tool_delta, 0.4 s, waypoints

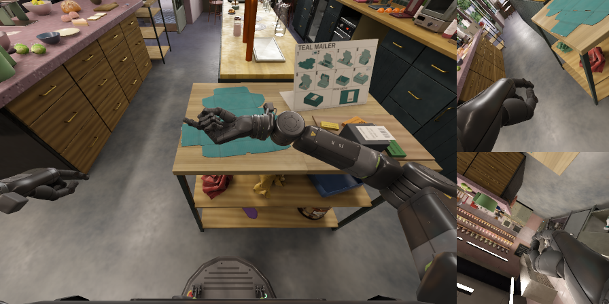R -73 248 348, -76 -63 13, -64 76 -6, 0, tips 33 78 94, 29 110 121, 5 40 64, -10 37 58, -22 37 54. L -419 422 194, 0 100 0, 0 0 -100, 0, tips 32 -78 95, 29 -110 122, 6 -40 64, -9 -38 59, -22 -38 55. Base. Head 0 49. Camera 1399, 0 77 64, 100 0 0

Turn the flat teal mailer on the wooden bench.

R649413377553596534500t500500500i499500500m500500500r500501500l500500500 L500500500t500500500i500500500m500500500r500500500l500500500 B500500500 E501500
